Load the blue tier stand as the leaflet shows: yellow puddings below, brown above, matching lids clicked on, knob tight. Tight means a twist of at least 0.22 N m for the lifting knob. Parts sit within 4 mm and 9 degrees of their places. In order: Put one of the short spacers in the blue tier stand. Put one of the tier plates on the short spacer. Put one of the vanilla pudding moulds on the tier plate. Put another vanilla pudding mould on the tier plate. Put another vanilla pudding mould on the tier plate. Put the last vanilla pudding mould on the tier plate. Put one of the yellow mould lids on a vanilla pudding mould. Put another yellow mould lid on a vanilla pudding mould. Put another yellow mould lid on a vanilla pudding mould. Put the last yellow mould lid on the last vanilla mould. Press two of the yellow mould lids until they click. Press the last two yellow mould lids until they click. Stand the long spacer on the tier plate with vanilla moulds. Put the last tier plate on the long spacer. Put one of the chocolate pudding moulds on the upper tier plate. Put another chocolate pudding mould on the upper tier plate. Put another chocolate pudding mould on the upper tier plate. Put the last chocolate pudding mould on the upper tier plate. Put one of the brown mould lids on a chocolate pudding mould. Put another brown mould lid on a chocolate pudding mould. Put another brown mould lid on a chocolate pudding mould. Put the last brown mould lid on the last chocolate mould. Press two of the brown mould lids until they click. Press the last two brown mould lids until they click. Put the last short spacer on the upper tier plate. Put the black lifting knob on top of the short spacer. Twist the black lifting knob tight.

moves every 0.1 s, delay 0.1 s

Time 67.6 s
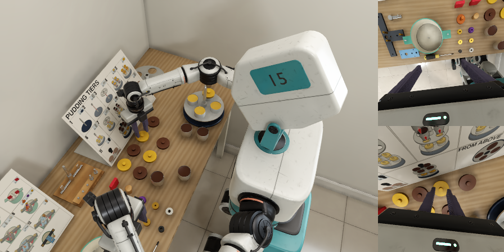C554 R445774440500600500574499567036e517699461 L457720308500600500538500592128e492686251

R500512500
R500513500
R500509500
R500505500
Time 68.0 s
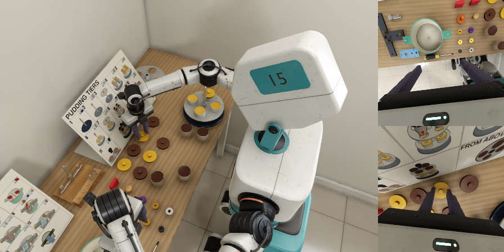C554 R445779440500600500574500567036e516702460 L457720308500600500538500592128e492686251

hold
hold
R500500500500500500464
hold
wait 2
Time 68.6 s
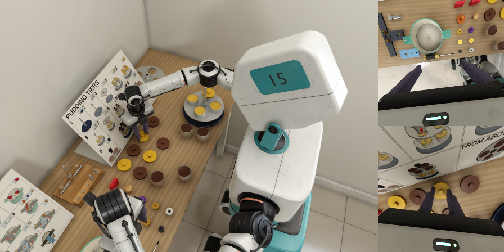C554 R445779440500600500574500567033e516702460 L457720308500600500538500592128e492686251

hold
hold
R501498501
R506491503
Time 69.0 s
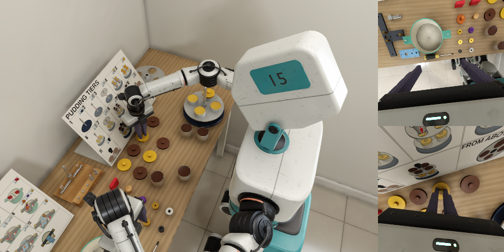C554 R445779441500600500574500567014e516702460 L457720308500600500538500592128e492686251

R513483505
R525479509
R537478514
R543479517
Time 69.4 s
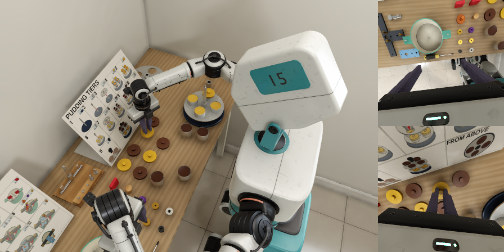C554 R455771445499600501574500567014e525696473 L457720308500600500538500592128e492686251

R545481518499500499500
R546483518
R547484518
R547485518
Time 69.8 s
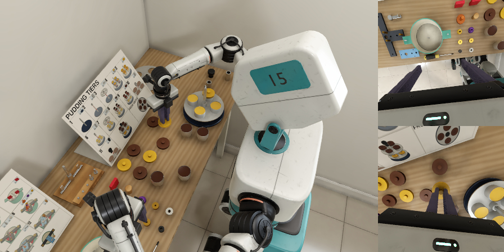C554 R476763453499600500574501567014e543691488 L457720308500600500538500592128e492686251

R547486518
R547487518
R547489518e547497517
R545493518e545499513
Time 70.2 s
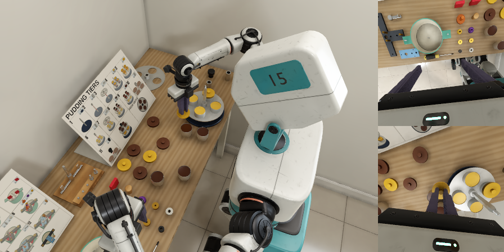C554 R496757460499600500574501567014e563690497 L457720308500600500538500592128e492686251

R541498516
R529505511
R516510506
R506508503
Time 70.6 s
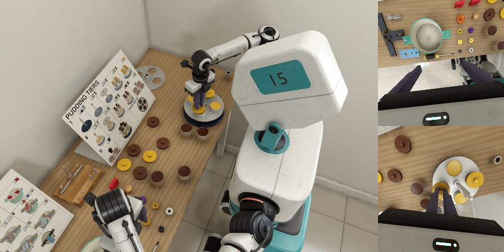C554 R509759465500600500574500567014e576692500 L457720308500600500538500592128e492686251

hold
hold
hold
R500504500
R499508500
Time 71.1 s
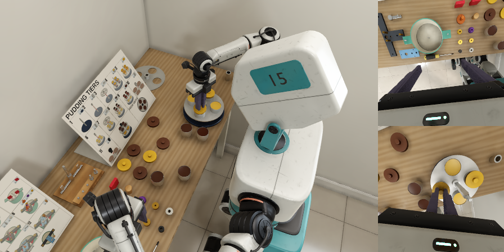C554 R510760466500600500574500567014e577693500 L457720308500600500538500592128e492686251

R500508500
R500506500
hold
R500501500
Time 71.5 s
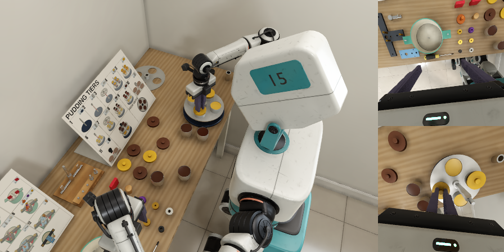C554 R510763466500600500574500567014e576694500 L457720308500600500538500592128e492686251

hold
hold
R500500500500500500519
hold
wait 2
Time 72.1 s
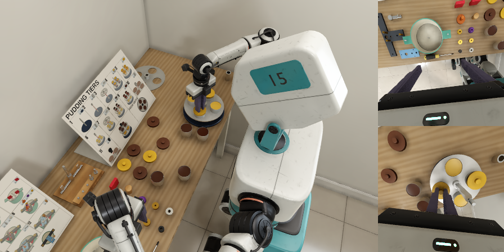C554 R510763466500600500574500567032e577694500 L457720308500600500538500592128e492686251

hold
hold
R499495499
R497485497500501500500
R489479490500502500500
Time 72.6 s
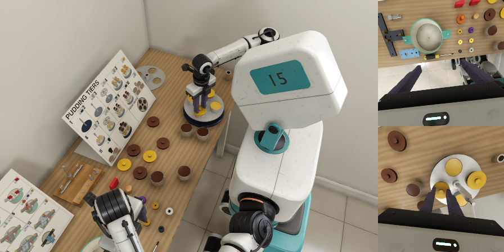C554 R510762466500600500574500567033e576693500 L457720308500600500538500592128e492686251

R479480480500503500500
R471487472500503500500
R466497468500504500500e456489486
R465506467500506500503e457492484
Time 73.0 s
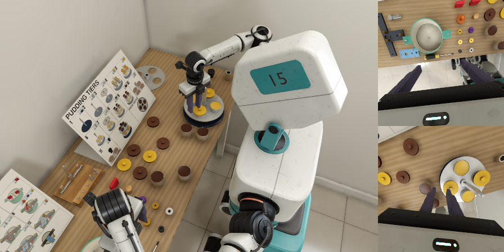C554 R499754456500600500577500563033e560688495 L457720308500600500538500592128e492686251

R465510467500507501500e456497480
R465513467500506501500e459501479
R465514467499505501500e460503476
R466515467499505501500
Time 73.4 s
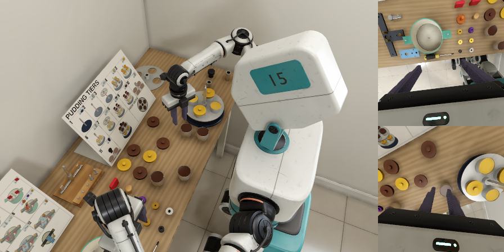C554 R484759441501600500583499556036e540687485 L457720308500600500538500592128e492686251

R466515468500506501500
R465516468500506501500
R465516468500505501500
R467517470500504501500
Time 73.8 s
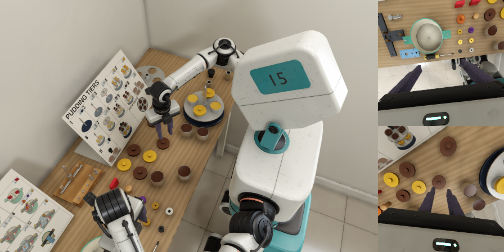C554 R468765426501600500588499548036e524691471 L457720308500600500538500592128e492686251

R470518472
R476516478
R485513486
R492510494
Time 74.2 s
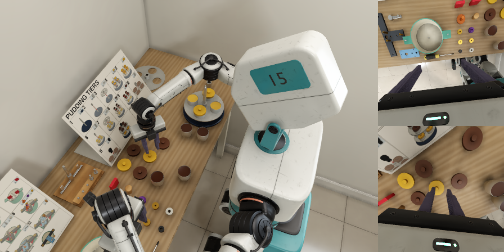C554 R457772415501600500589499546036e516696459 L457720308500600500538500592128e492686251

hold
R499501500
hold
R500500500500501500500
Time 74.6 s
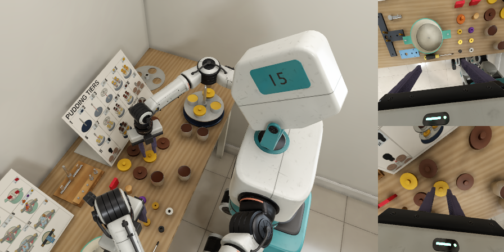C554 R455774414500600500589500546036e515697458 L457720308500600500538500592128e492686251

hold
hold
R500506500
R500512500
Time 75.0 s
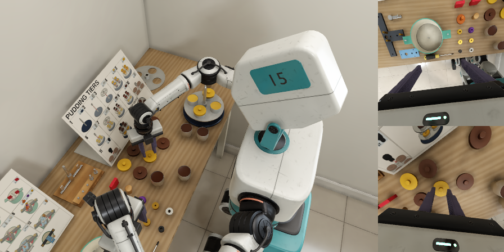C554 R455775414500600500589500545036e515697458 L457720308500600500538500592128e492686251

R500512500
R500509500
R501505500
hold
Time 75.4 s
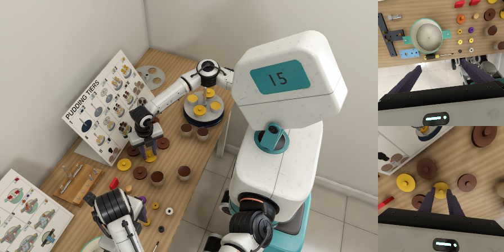C554 R455779414500600500589500545036e515699458 L457720308500600500538500592128e492686251

hold
R499500500500500500464
hold
R500500500
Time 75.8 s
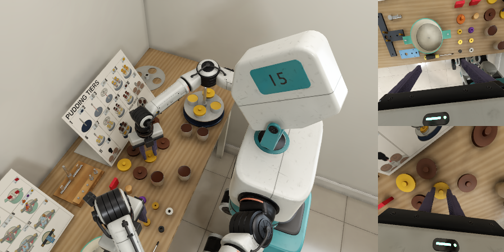C554 R455779414500600500589500545036e515699458 L457720308500600500538500592128e492686251

hold
hold
hold
R500499500
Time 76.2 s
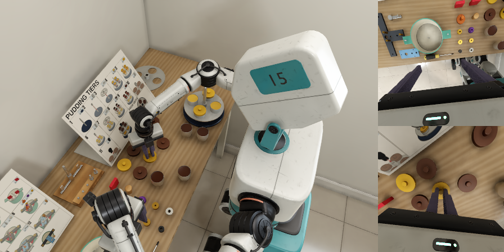C554 R455779414500600500589500545014e515699458 L457720308500600500538500592128e492686251

R501490502
R504480505
R509473514
R515471523
